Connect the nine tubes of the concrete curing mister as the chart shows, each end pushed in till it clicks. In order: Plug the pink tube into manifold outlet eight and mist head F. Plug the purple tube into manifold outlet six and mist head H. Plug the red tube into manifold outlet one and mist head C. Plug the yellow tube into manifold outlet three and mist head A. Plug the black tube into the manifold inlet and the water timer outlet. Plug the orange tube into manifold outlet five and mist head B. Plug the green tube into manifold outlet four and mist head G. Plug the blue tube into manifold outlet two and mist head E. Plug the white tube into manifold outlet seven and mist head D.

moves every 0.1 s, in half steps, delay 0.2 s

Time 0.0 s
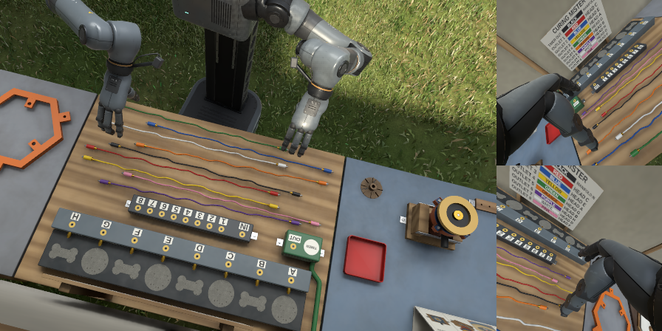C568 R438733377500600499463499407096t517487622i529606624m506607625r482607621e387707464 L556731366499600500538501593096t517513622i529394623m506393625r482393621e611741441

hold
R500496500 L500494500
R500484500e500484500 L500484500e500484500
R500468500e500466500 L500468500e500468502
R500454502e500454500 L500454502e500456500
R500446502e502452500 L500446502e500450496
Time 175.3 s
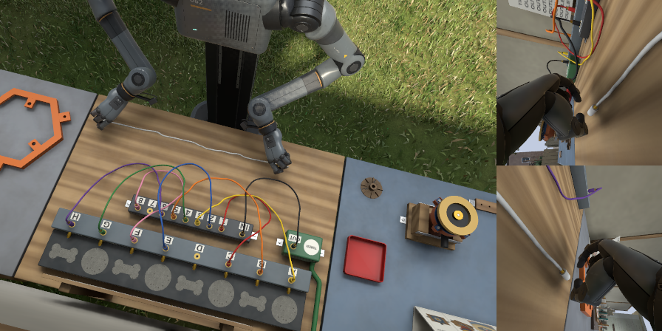C568 R398800410434574512463482409011t517527608i526566609m506544575r487540566e396733498 L561801370565574482506519598011t517473608i526434608m506456575r487460567e608748446

R502524500e503512488 L502522500
R500518500e499504492 L500520500
R498514502 L500516500500500500500
L500508500
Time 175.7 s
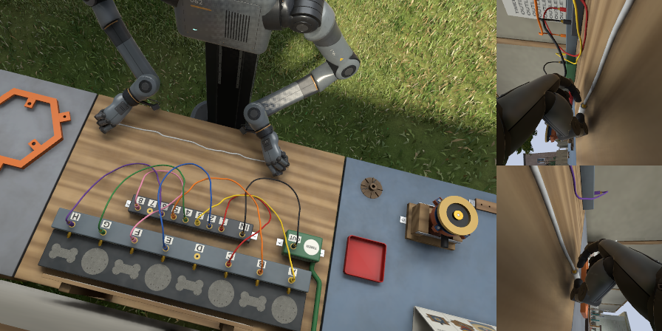C568 R398806410426566512467479408011t517527608i526566609m506544575r487540566e399738494 L562807370572566479509521597011t517473608i526434608m506456575r487460567e605751444

R500504500
hold
Lt502501501
Rt501502500i500497500 Lt502499501i500502501
R500500500t501504500i500495500 L500502500t501496500i499504500
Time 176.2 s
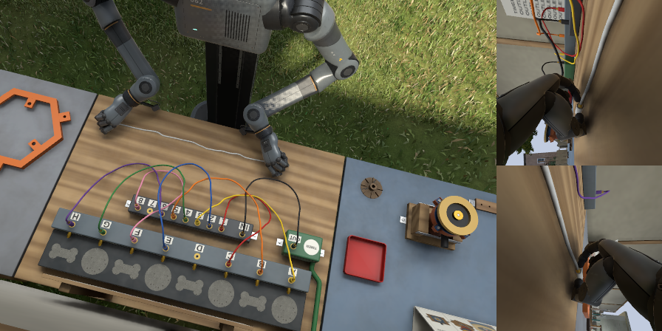C568 R398808410426566512466479408011t517527607i526566609m506544575r487540566e399739494 L562809370573566479509521597011t516472607i526434608m506456575r487460567e604752444

L500500500t501496500i499505500
R498500500t500503500i499495500 Li499505500
Rt500502500i500495500 Lt501498500i500505500
R500504500i500495500 L500504500i500505500
R500506502t500502500i500495500 L500506502t500498500i499505500
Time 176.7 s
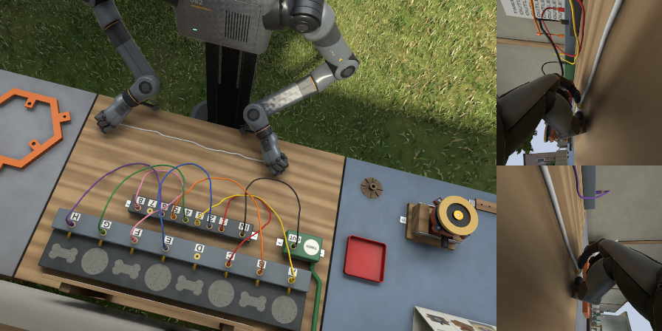C568 R398807410426566512466479408006t518530607i525561609m506544575r487540566e399738494 L562808370572566479509521597006t517469607i525438609m506456575r487460567e604752444

Rt500501499i500497498 Lt501500499i500502499
Rt501508496i499491495m500500497r500500498 Lt501493496i499508495m500500497r500500498
R500506502t502513493i499486491r500500497 Lt502487493i499513491r500500497
Rt502514493i499486491m500500497 Lt502486493i499514491m500500497
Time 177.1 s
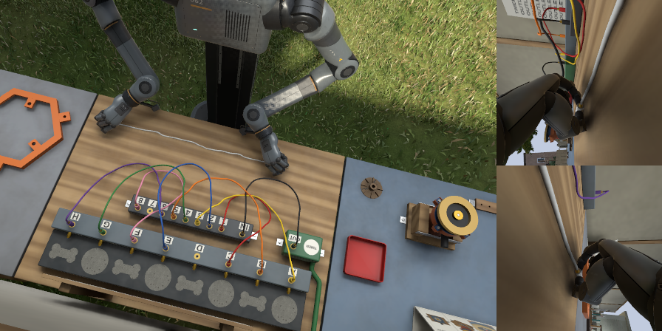C568 R398807410426566512466479408003t517532608i525558609m506544575r487540566e399739494 L562808370572566479509522597003t517468608i525441609m506456575r487460567e604752444

Rt503515493i499484491m500500497r500500497 L500504502t503486494i499515492m500500497r500500497
R502502502m500500497r500500497 L500502502m500500497r500500497
R502494500m500500497 L498494500m500500497
R502482496i499484490m500500497r500500497 L496482498t504486494i499515491m500500497r500500497
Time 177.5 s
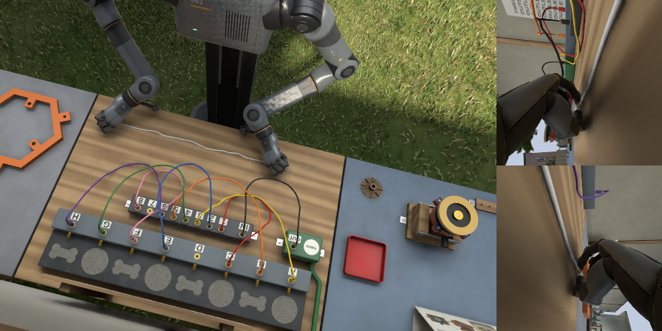C568 R398807410426566512466479408001t516533606i525557608m506544571r487540563e399739494 L562809370572566479509521597001t516466606i525442608m506456571r487459564e604752444

R505464488t504513494i499486491m500500497 L492466493t504488495i499514492m500500497
R507450484t503509497i499490494m500500497r500501497 L489452489t503492497i499510494m500500497r500500497e503498488
R512434475501496492500t503506498i499492495m500500497 L481436481502500506500t503495498i500507496m500500497r500499497e503498484
R514426467501494482500m500500497r500501498 L476426472505500514500m500500497e501500484
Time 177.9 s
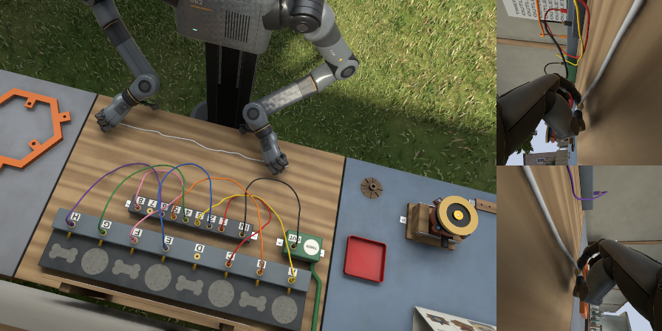C568 R399804409426566512466480408001t516533607i525557609m506544567r487540560e398738494 L561805369572566479509521597000t516466606i525443609m506456567r487459560e604752444

R517428461504494472500t503507497m500501498r500501499 L470426466507502522500m500499498e497502484
R521434459504492468500t503509496i499490494r500501499 L466430462510504529500r500499499e493506482
R523440455502492466500t503511495i499489492r500501499 L463438457510504531500e485510477
R525446452502492466500t502510496i499490493r500501499 L461442453510502533500r500499499e476516470
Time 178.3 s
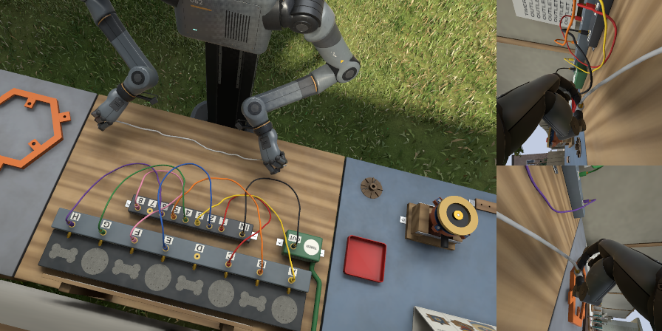C568 R402789402434575511467485407001t517533607i525557609m506544564r487541557e394733494 L555790364565573481508519598001t517467607i525443609m506455564r487458557e604752440

R527450448502490466500t502506497i499492495 L457450449510502533500e468520464
R528454444502490464500 L455454445510502533500e463520457
R530460440502492464500 L454458443510502531500
R532464440504492466500t502508497i499491495 L454464443510504533500
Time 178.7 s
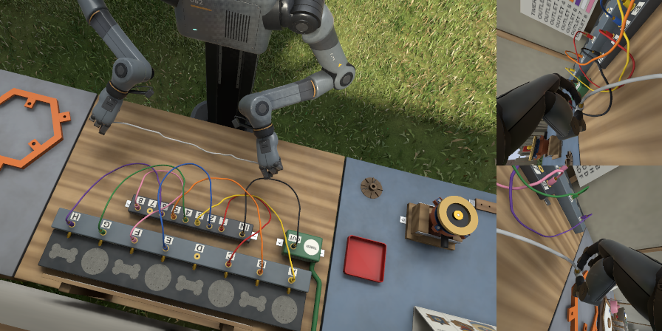C568 R407779393452587509471494405001t516533607i525557609m506545563r486543556e391731490 L547780356548587486506513599001t517467607i525443609m506455563r486457556e600755434

R534468438504490466500t503510496i499490494 L452470441510504533500t502493498i499508495
R534474436502490464500t503512495i499488492 L452472439510502533500t502492497i499509494
R534478436502492464500t503513494i499487491 L452476437510502533500t502490496i499511493
R536482434502492464500t504515493i499485490e504514438 L450482437510502533500t503488495i499512492
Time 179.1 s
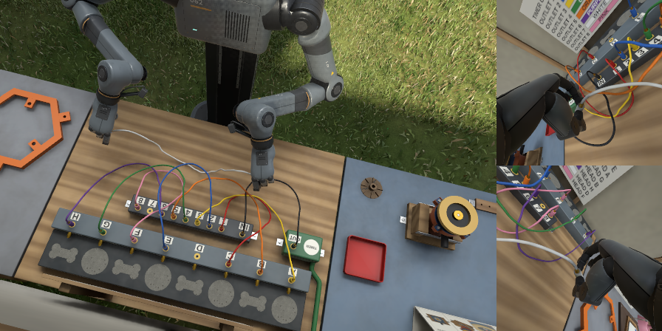C568 R414771381475596509477503403002t517533607i525556609m506545563r486543556e390734479 L536772344525596493506506600001t517467607i525443609m506455563r486457556e590759424

R536488434502490464500t504516493 L450486437510502533500t503487494i499513491
R536492432502490464500t504517492i499484489 L450488435510504533500t504485493i499515489
R538496432502492464500i499483489 L450494435510504533500
R538500432502492464500 L448498435510502533500t505484493i499516489
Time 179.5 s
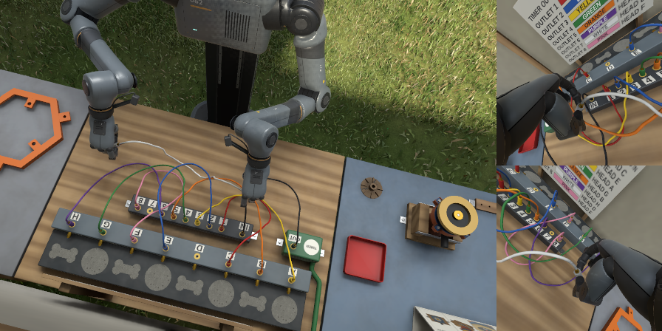C568 R424766365503599511488512401001t516533607i525556609m506545563r486543556e391738465 L523767329498600502507498600001t516467607i525443609m506455563r486457556e578759413

R536506434502492466500 L450502435510502533500
R536512434502492466500 L450506433508502533500
R536520434502492464500 L450512433508500533500
R534526436502492464500 L452518435510500533500
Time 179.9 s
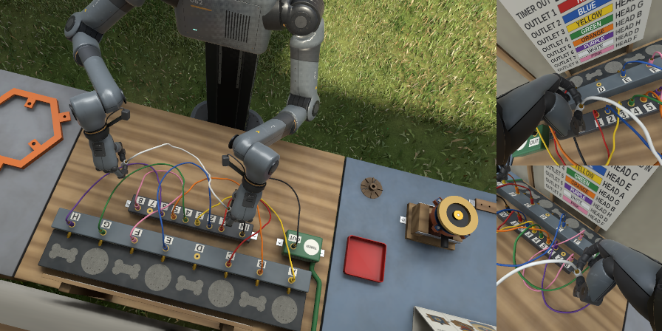C568 R432766352525596514497516401001t515533607i525556610m506545563r486543556e396741452 L512766317477597510510492599001t516467607i525443609m506455563r486457556e568757404

R534534440502492466500 L454526437510502533500
R532542442502492466500 L454534437508502533500
R527554448502492468500 L458544439506500528500
R523562455502494472500 L459554445507500522500e480468463
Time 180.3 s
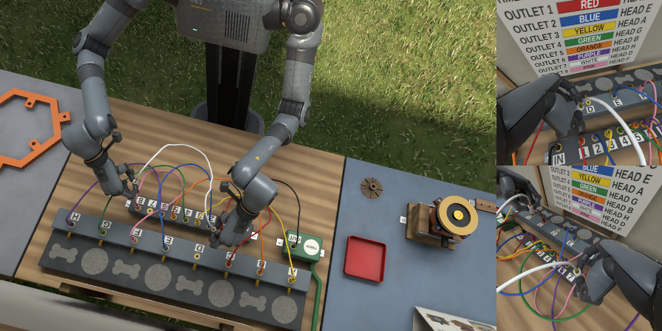C568 R442771337550584520510518402001t515533607i525556610m506545563r486543556e403744439 L499769301452586519515486598001t516466607i525443609m506455563r486457556e560753395

R518566469 L471560460503500512500e494470466
R513564481498500496500 L486558473e493478478
R507550490 L495546486
R502534498 L498534496
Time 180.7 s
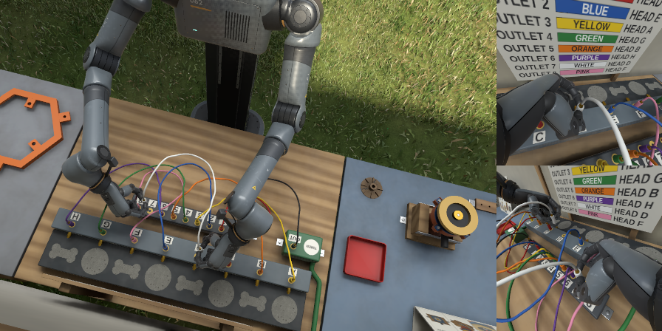C568 R448781328564572525518517403001t515533607i525556610m506545563r486543556e411745429 L490778291439576524518484597001t516466607i525443609m506455563r486457556e555746387

R498520500t504513494i499486491 L500522500
R500512500t503511496i499488493m500500499 Lt504488496i499514491
R500506500t504512495i499487492 L502506498t503493498i499510494m500500499
Rt504514494i499485491
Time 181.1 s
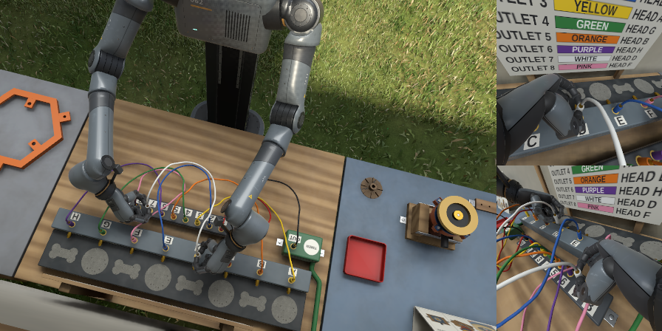C568 R449790325565572524518516403001t515533607i525556610m506545563r486543556e414746427 L488786288439575523518485597001t516466607i525443609m506455563r486457556e553744386

Rt504516493i499484489
Rt504518492i498482488m500500501 Lt503493498
hold
hold
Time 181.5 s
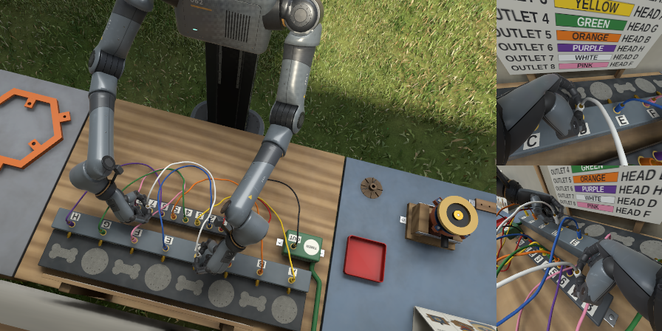C568 R449791325564573524518516403001t515533607i525556610m506545563r486543556e414746427 L489787288439576523518485597001t516467607i525443610m506455563r486457556e553744386

R500502500t505518491i499482487
hold
hold
R500508500502500498500 L498506502502500504500
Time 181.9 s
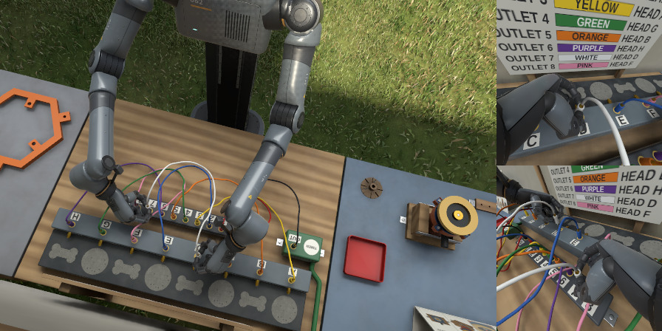C568 R449791325564573524518516403000t515534608i525556611m506545563r486543556e414746427 L489787288439576523518485597001t517467608i525443610m506455563r486457556e553744386

R498514500502500496500t505517492i499483488 L494512502505500508500
R498518498502500496500 L494516502505500510500t503494498i500508495m500500501
R498518498502500496500t505516493i499484489 L496514502503500510500e504498498
L498510502e506500498
